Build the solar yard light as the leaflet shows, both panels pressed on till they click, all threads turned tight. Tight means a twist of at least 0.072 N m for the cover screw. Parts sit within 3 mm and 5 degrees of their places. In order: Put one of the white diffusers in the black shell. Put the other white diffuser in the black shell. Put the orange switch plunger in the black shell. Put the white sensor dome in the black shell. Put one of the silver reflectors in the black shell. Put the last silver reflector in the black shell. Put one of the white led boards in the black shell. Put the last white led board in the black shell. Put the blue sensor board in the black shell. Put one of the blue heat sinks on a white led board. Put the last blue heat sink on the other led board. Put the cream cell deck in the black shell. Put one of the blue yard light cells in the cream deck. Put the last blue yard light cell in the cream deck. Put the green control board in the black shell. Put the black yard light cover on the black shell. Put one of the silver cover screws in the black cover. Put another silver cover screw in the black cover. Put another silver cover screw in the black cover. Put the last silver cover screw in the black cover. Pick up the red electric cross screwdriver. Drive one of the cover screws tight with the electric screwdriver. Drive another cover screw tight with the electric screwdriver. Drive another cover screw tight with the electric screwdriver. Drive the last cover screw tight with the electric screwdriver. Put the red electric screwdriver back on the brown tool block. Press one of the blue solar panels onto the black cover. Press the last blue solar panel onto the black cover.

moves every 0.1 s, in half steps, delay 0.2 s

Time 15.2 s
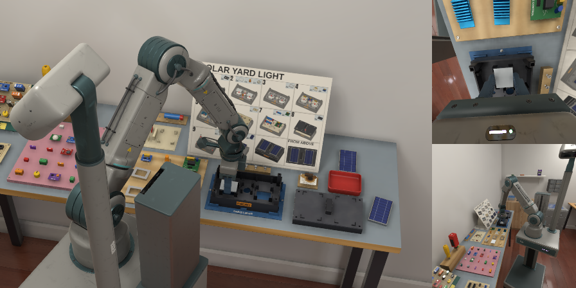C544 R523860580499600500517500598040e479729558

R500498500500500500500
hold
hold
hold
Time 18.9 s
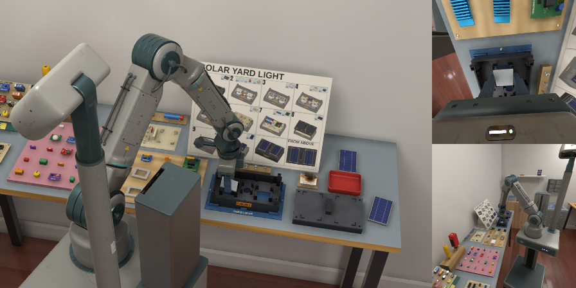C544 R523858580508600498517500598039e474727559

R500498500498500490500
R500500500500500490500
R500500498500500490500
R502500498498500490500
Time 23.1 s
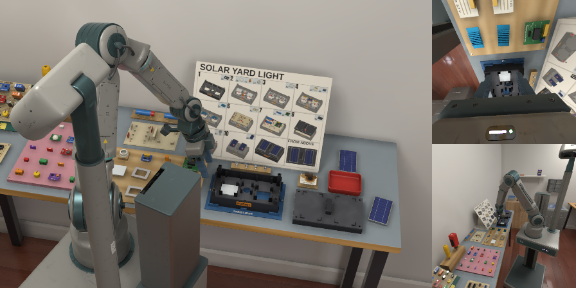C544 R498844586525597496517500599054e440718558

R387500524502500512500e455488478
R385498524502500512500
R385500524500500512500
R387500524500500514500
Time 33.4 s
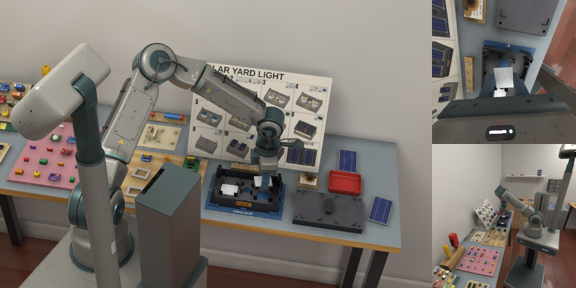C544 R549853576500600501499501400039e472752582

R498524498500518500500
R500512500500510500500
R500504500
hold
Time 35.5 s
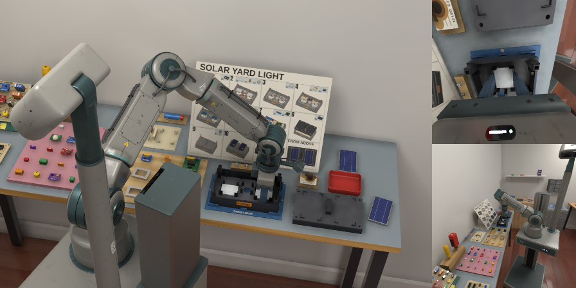C544 R549863576500600505483505402039e476757582

R500500500
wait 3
R500500500500500500510
R500500500500500500509
hold
hold
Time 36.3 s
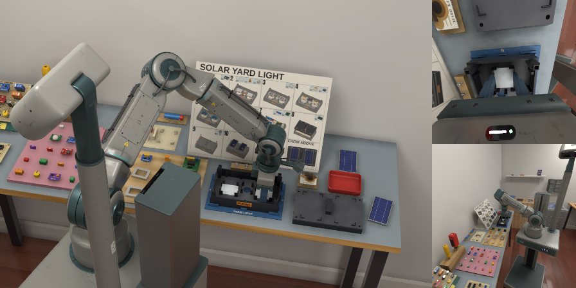C544 R549863576499600505483505402048e476757582

R500496498
R500482498
R498458498
R496428498
R484416503
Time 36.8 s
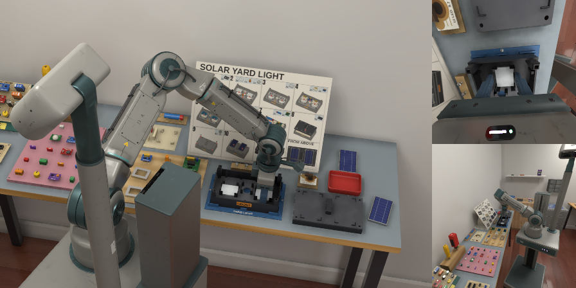C544 R549861576499600505483505402048e475754582

R455426518
R425450533498500500476e418460503
R406474545e406472509
R400492550498500500500e406480509
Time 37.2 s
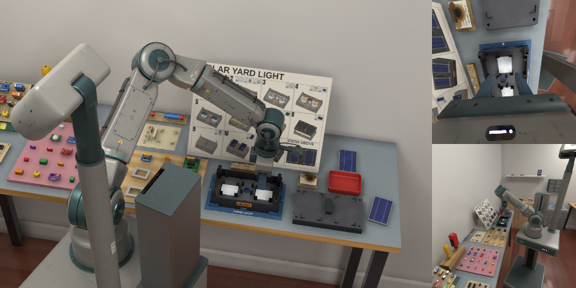C544 R543846578500600505483505402047e463744580

R400500550498500500500e410484505
R400502548498500500500e412488501
R400502548498500500500
R400500548498500500500
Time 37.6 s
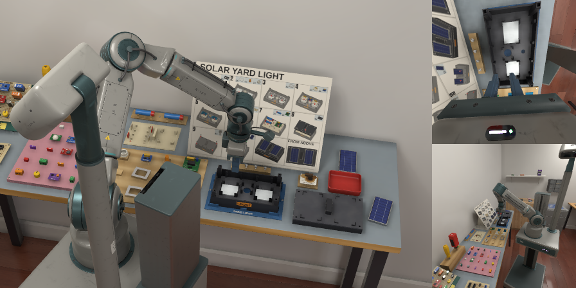C544 R520844589500600504483504402024e444740581

R400500550
R400500550496500502500e416500491
R400500550e416506489
R400502548498500500500e421506485
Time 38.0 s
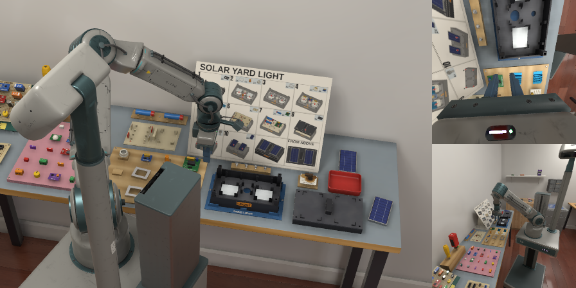C544 R501844598500600503483503402024e426739579

R404504545e429506482
R417514539498498500500
R443532528
R467542517
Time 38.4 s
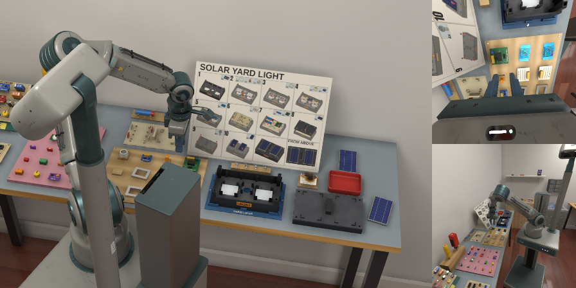C544 R481844608500600501482501402024e411740576

R486536508
R496524502
hold
hold
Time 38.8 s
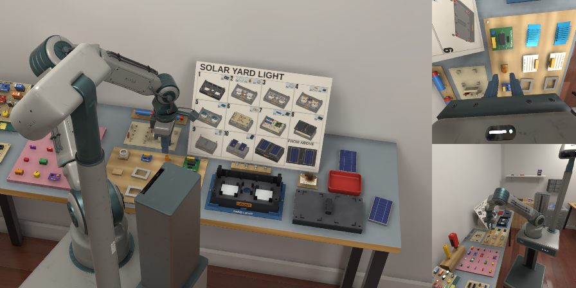C544 R475852611500600500483500401024e409744578

hold
R502514498
R502530498
R502538498
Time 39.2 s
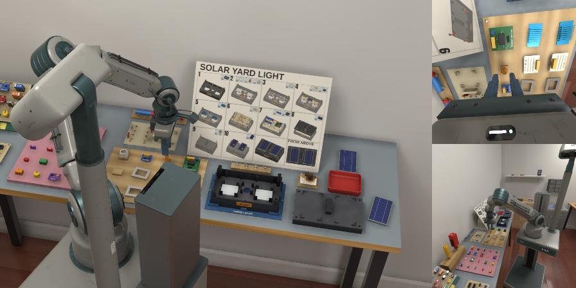C544 R475853611500600500483500401024e410745578

R500536500
R500526498
R500514500
hold
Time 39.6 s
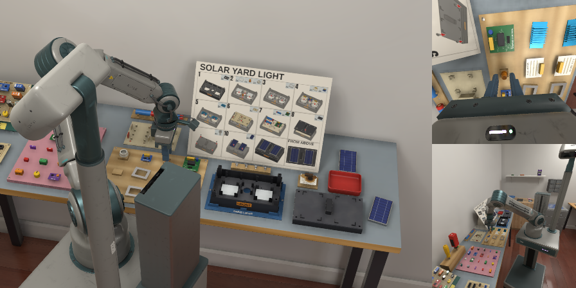C544 R475861611500600500483500401024e411748581

hold
R500500500500502500484
hold
hold
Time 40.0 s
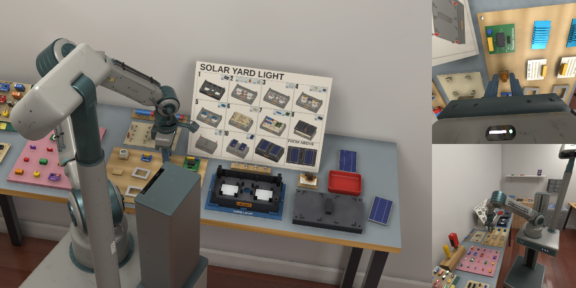C544 R475861610500600500483500401010e411749582

hold
R500496500500500500497
R500482500
R500462498e490484486
R508434494e489470476
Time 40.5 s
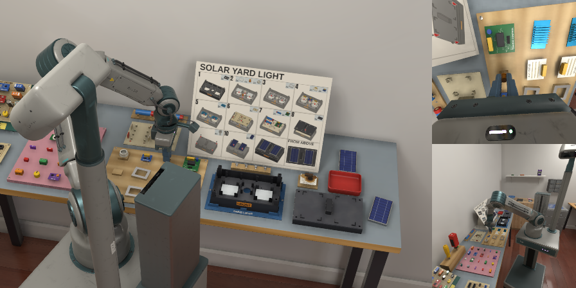C544 R475861611500600500482500402010e411748581

R520418487
R549432466
R574460447
R592484437
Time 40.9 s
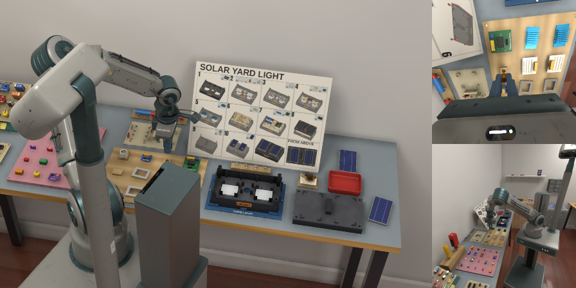C544 R478847609500600501483501402010e412740576

R596496437e573494515
R596500435e575500517
R594500435e579502513
R596500435
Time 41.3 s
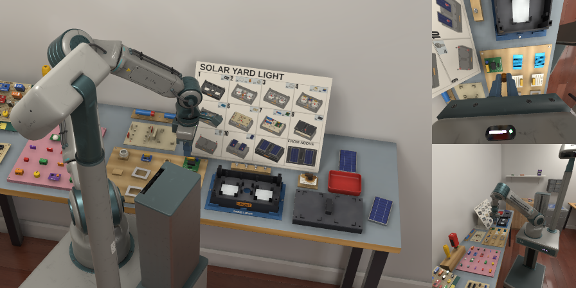C544 R497844596500600500482500402010e426738578

R596500435
R596500435
R594502437e586514503
R586518441e584524505
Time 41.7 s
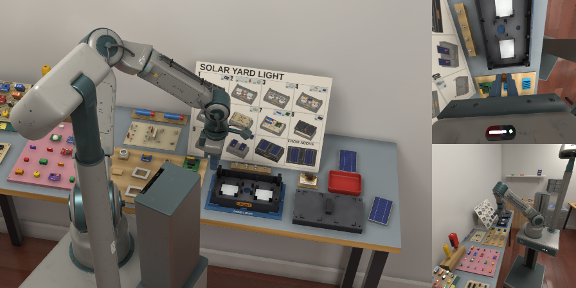C544 R517844582500600500482500402010e445738579

R572536449e580532507
R547552468
R522558487
R504548496
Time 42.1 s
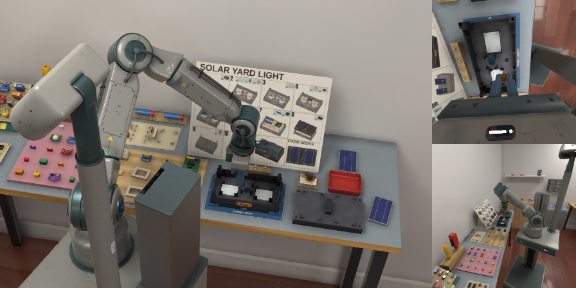C544 R534849570500600500482500402010e461744580

R500532498
hold
hold
R500500502
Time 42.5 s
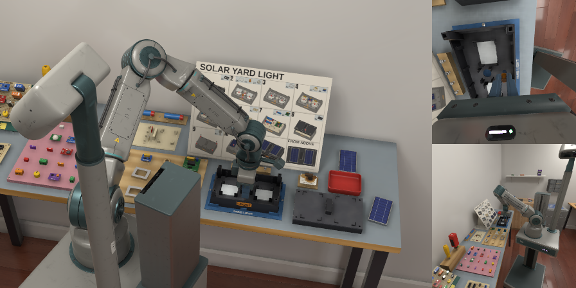C544 R535858569500600500482500402010e464748582

R500500500
hold
R500502498500498500500
R502506498
R502510500
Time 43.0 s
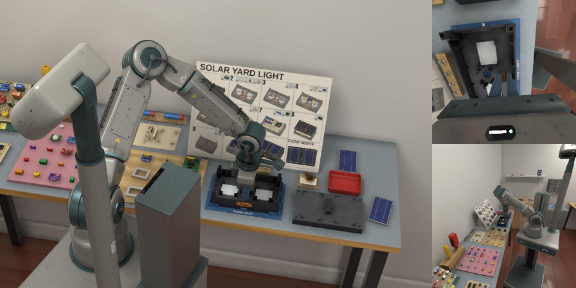C544 R535858569500600500483500401010e465748582

R500512500
R500512500
R500512498
R500512500
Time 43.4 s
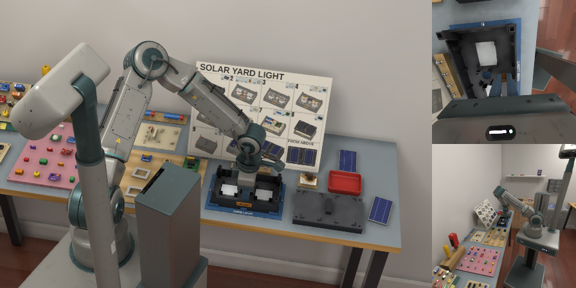C544 R535860569500600500483500401010e466749582

hold
R500502500
hold
hold
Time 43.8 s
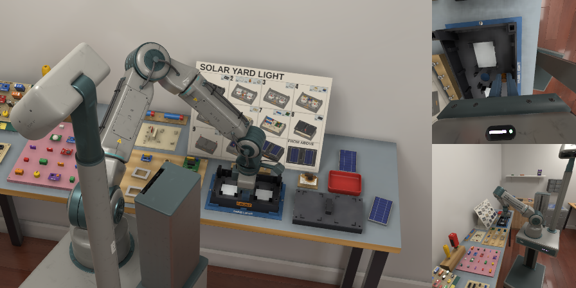C544 R535862569500600500483500401010e466750583

R500500500500500500509
hold
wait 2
R500494500
R500478500
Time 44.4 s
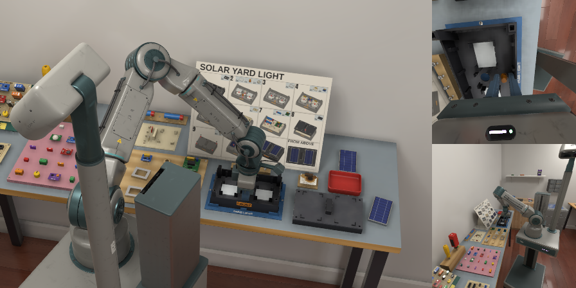C544 R535862569500600500483500401019e466750582

R498456500
R492430502e466464487
R476420511
R445434528
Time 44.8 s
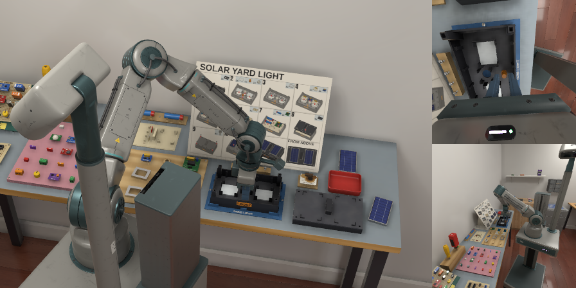C544 R535853569500600500483500401019e463745581

R419460541500500500517
R406484547e408478497
R402496548
R400500550
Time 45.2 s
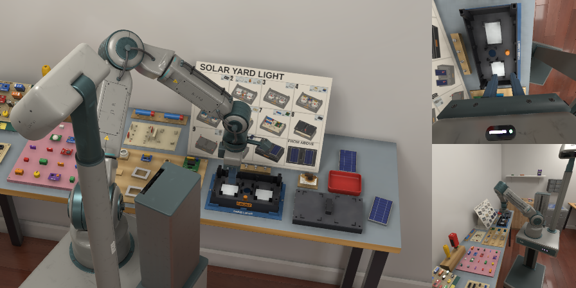C544 R517843578501600500483500401036e446737578

R398500550
R400500550e411496485
R400500550
R400500552
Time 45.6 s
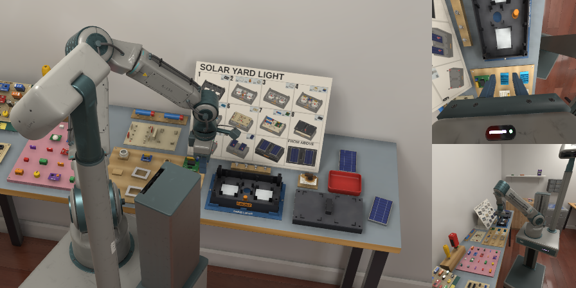C544 R499843587501600500483500401036e427735576

R400500550
R400502550
R400500550e425512477
R400500552
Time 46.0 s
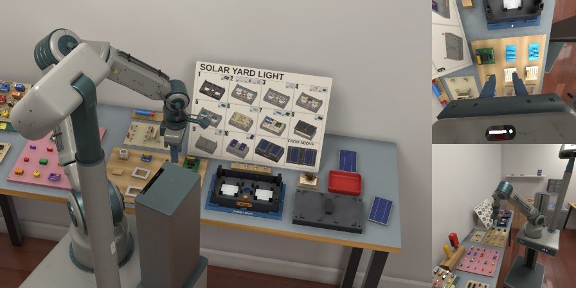C544 R478844598501600500483500401036e410735571

R400500552
R402500550
R404504547
R410514545e450528488
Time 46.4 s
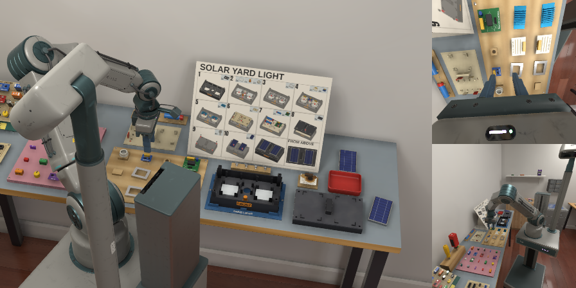C544 R454844610500600500483500401036e396737565

R423528539
R451542526
R476548513
R492540504
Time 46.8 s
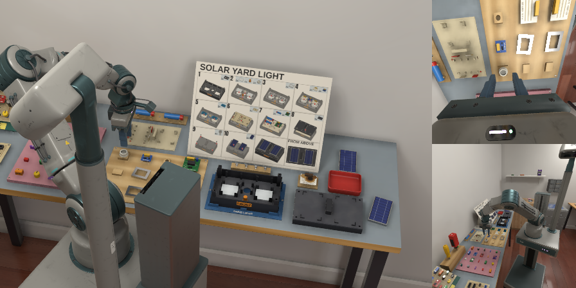C544 R441849616500600500483500401036e387743564

R498524502500500500500
R500510500
hold
hold
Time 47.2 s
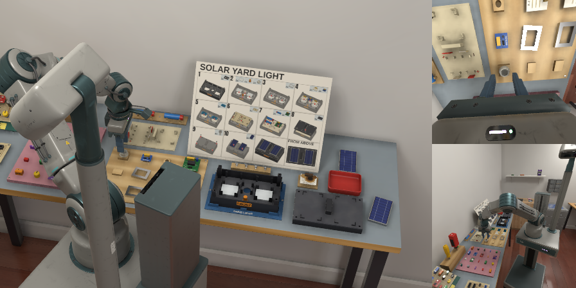C544 R440855617500600500483500401036e387747566

R502510498
R502522498
R502530498
R502528498
R502522498
